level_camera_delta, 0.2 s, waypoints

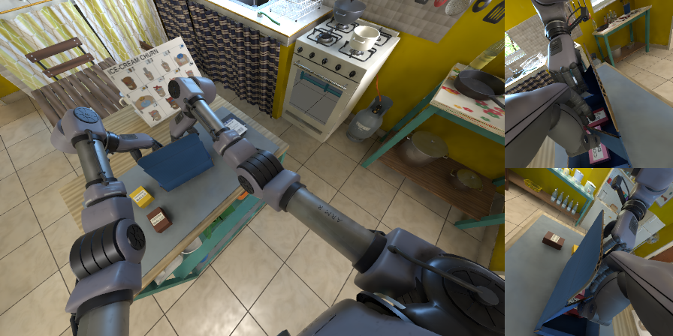R -246 534 392, -1 100 1, -91 0 -42, 26, tips 15 24 124, 22 63 125, 5 66 126, -12 65 122, -31 63 109. L -353 535 318, 12 99 -12, -71 1 -71, 23, tips 14 -24 124, 22 -63 126, 5 -63 126, -12 -60 121, -31 -62 109. Base. Camera 725, 0 88 47, 100 0 0

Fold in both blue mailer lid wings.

R501498502500504500518t502490499i501512500m500510499r499509499l498512500 L497498499500496500516t502508499i501489500m500489500r499491500l498489500 B500500500
